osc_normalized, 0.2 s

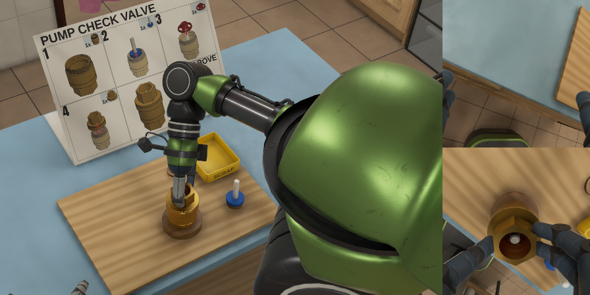R 579 -93 115, 1 -1 -100, 59 -81 2, 36, tips 0 -28 144, 12 25 146, -12 24 146. L 534 256 100, 53 -27 -81, 6 -93 35, 126, tips 0 75 145, 12 -74 147, -12 -74 147. Camera -38 517 1128, 46 -53 -71, -73 -68 4

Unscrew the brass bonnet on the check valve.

[0.003, 0.000, 0.001, 0.005, 0.004, 0.231, 0.65, 0.000, -0.122, 0.044, 0.000, 0.098, 0.029, 0.000, 0.091, 0.029, 0.000, 0.000, 0.000, 0.000, 0.000, 0.000, -1.00, 0.000, 0.000, 0.000, 0.000, 0.000, 0.000, 0.000, 0.000, 0.000]
